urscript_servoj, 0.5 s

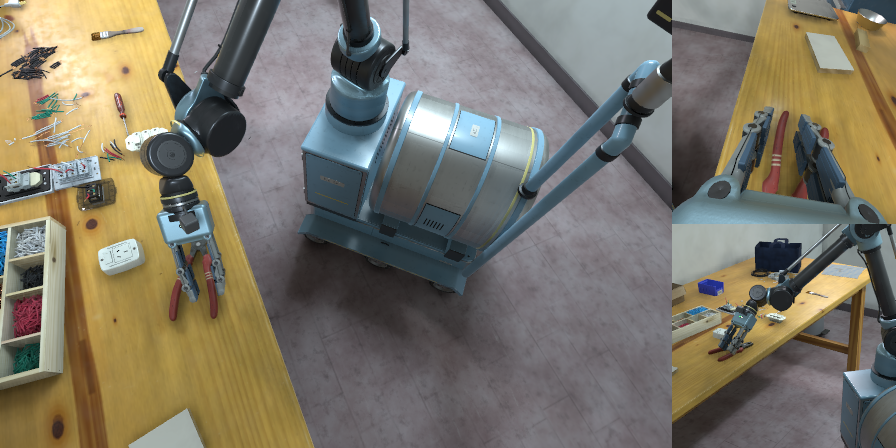R joints -72 21 133 43 65 113, 325 718 53, -46 60 -65, 79 62 1, 38. Camera 54 829 762, 11 -42 -90, -93 -37 6
servoj([-1.2573, 0.3583, 2.3269, 0.7550, 1.1264, 1.9776])
rq_move(173)

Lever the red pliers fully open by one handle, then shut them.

servoj([-1.2679, 0.3914, 2.3630, 0.7495, 1.1208, 1.9866])
